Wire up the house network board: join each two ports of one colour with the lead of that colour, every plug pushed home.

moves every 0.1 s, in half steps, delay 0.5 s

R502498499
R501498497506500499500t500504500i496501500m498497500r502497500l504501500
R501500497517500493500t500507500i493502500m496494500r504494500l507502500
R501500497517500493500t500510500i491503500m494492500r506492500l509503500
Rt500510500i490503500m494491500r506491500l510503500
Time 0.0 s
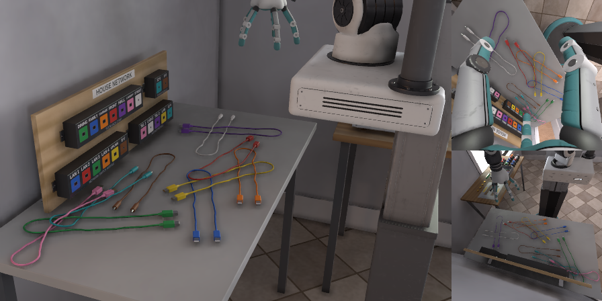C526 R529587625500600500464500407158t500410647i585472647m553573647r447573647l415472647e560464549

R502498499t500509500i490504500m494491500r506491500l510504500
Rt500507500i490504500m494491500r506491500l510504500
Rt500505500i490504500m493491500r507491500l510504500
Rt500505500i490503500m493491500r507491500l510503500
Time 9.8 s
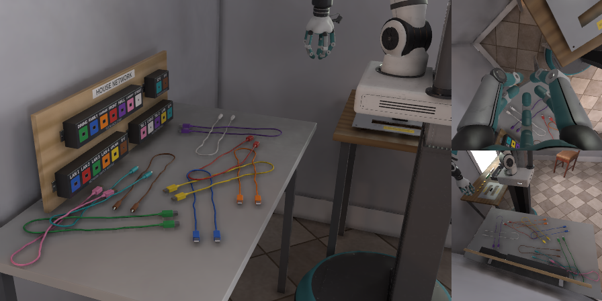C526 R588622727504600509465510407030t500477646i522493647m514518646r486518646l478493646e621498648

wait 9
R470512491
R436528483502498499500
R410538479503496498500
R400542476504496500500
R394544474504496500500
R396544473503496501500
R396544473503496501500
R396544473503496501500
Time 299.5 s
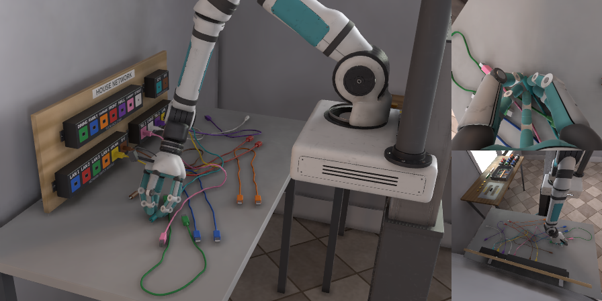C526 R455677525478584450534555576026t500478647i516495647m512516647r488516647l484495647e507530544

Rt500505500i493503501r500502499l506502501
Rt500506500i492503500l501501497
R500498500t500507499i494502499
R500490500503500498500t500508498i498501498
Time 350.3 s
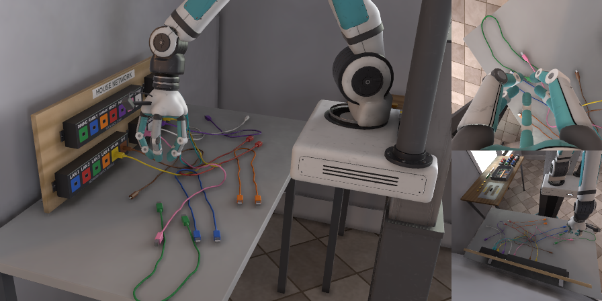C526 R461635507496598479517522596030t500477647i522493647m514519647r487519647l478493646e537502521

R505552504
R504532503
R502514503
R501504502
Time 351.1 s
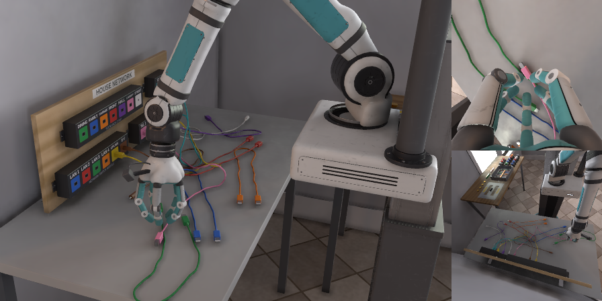C526 R461668503498598480512521597030t500477647i522493647m514519647r487519647l478493646e514518519

hold
R505498504
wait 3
R501494493483502503500t500497500i503499500m502502500r498502500l497499500
R497490483466504505500t500493500i506498500m504505500r496505500l494498500
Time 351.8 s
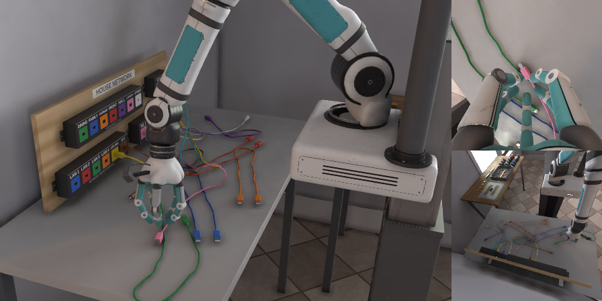C526 R461668503498598479512521597030t500477647i522493647m514519647r487519647l478493646e513518519

R496490481460504506500i506498500m504505500r496505500l493498500
R496490480460504506500m503504500r497504500l495499500
R495498482473504506500
R498510488
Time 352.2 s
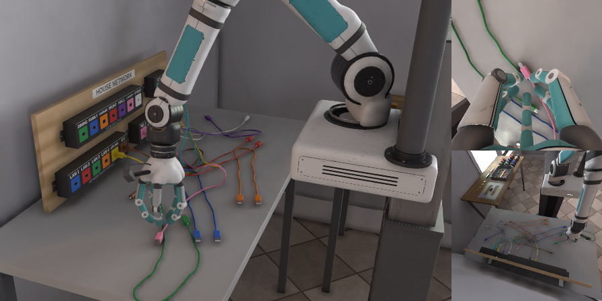C526 R461668503497597475512525596030t500477647i522493647m514519647r486519647l478493646e513518520

R500518488i501500500
R501522490
R502526492
R501524493
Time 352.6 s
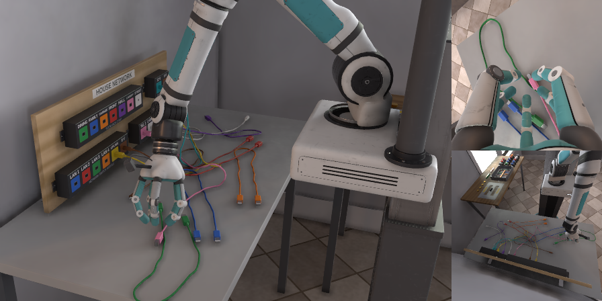C526 R460666498492587451514549586043t500470647i528491647m517524646r483524647l472491646e511521526

R502518495
R502510499
R503504501
hold
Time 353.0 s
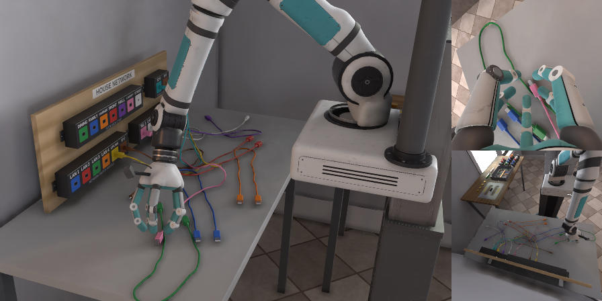C526 R460672495492587451514550586043t500470647i528491647m518524647r482524647l472491646e507524525

hold
R502500503t500502500i498500500m499499500r501499500l501500500
R503500505t500506500i495501500m497496500r503496500l504501500
R503500505t500509500i492502500m495494500r505493500l508502500
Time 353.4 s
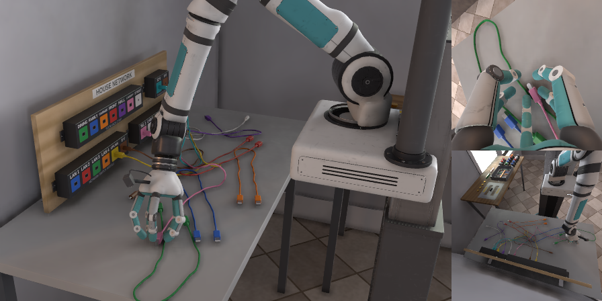C526 R459675494492587451514550586043t500470647i529491647m518524647r482524647l472491646e505527524

R503500505t500506500i490503500m494492500r506491500l510503500
Rt500506500i495502500m497496500r503496500l505502500
Rt500504500i495502500r503496500l505502500
R500488500t500503499i497501498m497498498r503498498l502501499
R496478500500502500500t500506496i491503494m493492494r507492494l509503495
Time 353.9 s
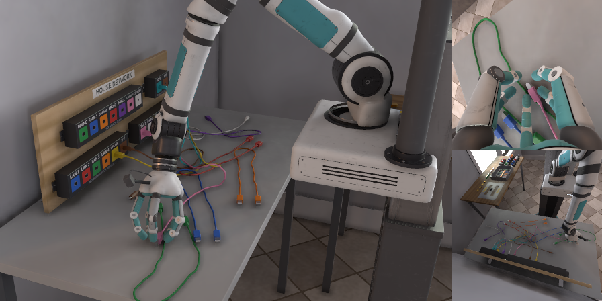C526 R459675495492587451514550586036t500475647i525492647m516521647r485521647l474492647e505527524

R480472497500506500500t500510493i484505490m488485490r511486489l515505490
R465474494500510500500t500512493i482506489m486483488r514484488l518506489
R449484491500516500500t500509495i487504492r513488490
R442498491500518500500t500504498i493502496m490492493r511492493l506502497
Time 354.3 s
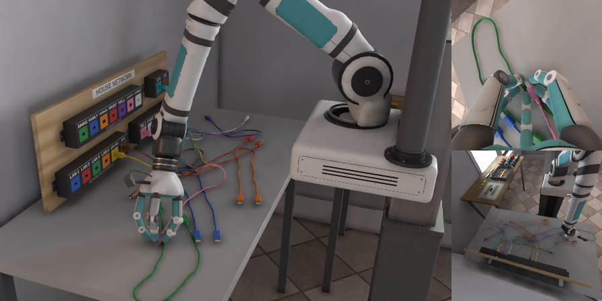C526 R459675495492587451514550586025t500481647i518494647m514517647r487516647l481494647e506527525

R447514491498516501500t500497501i502500501m495500498r506500498l498500501
R457522492498514501500t500494503i507498504m498504501r503504501l492498504
R473520497
R491514500501504502500
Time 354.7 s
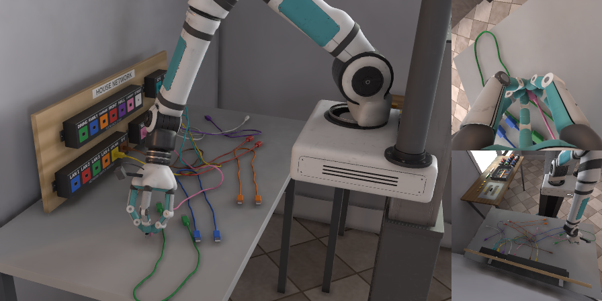C526 R452670494488587452520550584011t500489642i509497641m512509643r488509643l491497641e507525523

R501506502t500504498i495502497m492495496r508495496l505502497
R503500501t500510494i486505491m487487490r512488490l514505491
Rt500511493i484505489m486486488r514486488l516505489
Ri488504493r513489490l511504493
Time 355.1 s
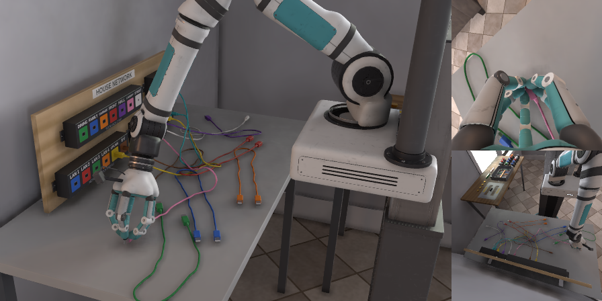C526 R442674492484586452528550582018t500484644i513496644m513513645r487512645l486495643e502531522

Rt500501500i497501499m492496496r509496496l502501500
R503498501t500494504i506498504m498504501r503504501l494498504
Rl493498504
Rt500495502i506498503m498503500r502503500
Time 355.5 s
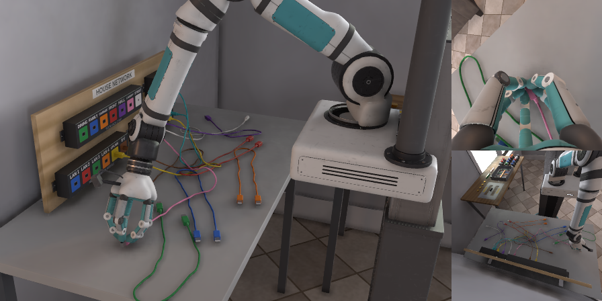C526 R441675492483587453529550582012t500489642i509497641m512510644r488509643l491497640e502532522

Rt500496501i505498502m498503500r502503500l495499502
R502496499t500494501i507498502m500505501r500506501l493498502
Rt500492501i509497502m502507501r498508501l492497502
R501494497t500493501i508497501m502506501r498507501l492498502
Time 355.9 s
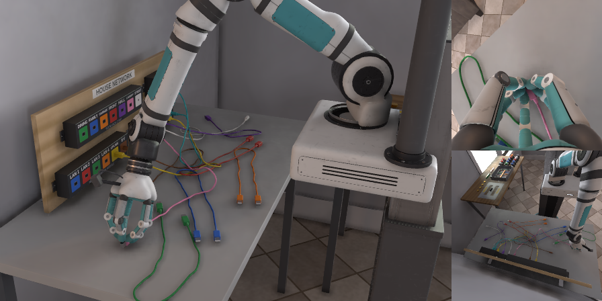C526 R441675492483587453529550582017t500485644i512496643m513512645r487511645l487495643e502532522

R503486501m502505501r498506501
R503478505m501502501r499503501
R508476514510500494500m500501500
R512478525525500491500
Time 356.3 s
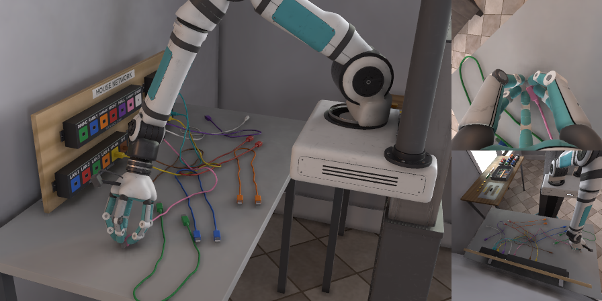C526 R441675492483587453529550582028t500478646i519494646m514518646r486516646l480494646e502531522

R512480530533500489500
R512482530534500488500
R509488525527500492500r500499500
R506492515518500495500
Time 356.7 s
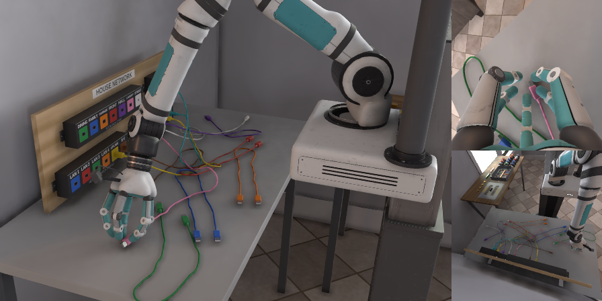C526 R442672493485588456530547583037t500474646i524492646m516522647r485522647l475492647e504528521

R505496509
hold
hold
hold
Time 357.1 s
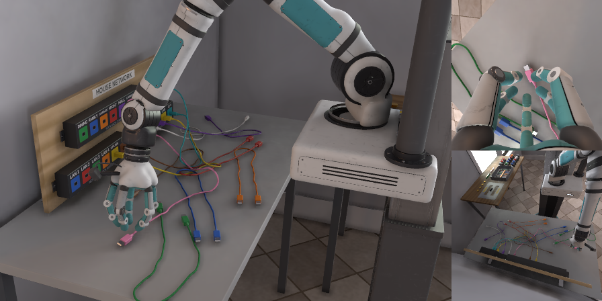C526 R444669500491597477532525591037t500474646i525492646m515522647r485522647l475492647e508524518

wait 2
R503498505 B500502500
R504498511 B500504500
R505498513 B499507500
R507498517 B499509500
R510496522 B499511500
